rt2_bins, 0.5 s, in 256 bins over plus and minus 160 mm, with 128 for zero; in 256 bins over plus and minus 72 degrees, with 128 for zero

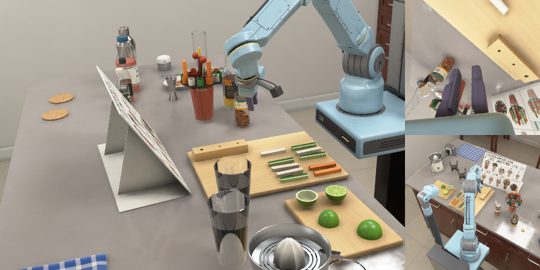R 527 215 159, -18 -29 -94, 62 71 -34, 17. Base. Camera 930 1490 714, -18 -89 -43, -97 23 -8

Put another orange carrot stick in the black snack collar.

0 80 209 99 160 152 158 194 128 128 128
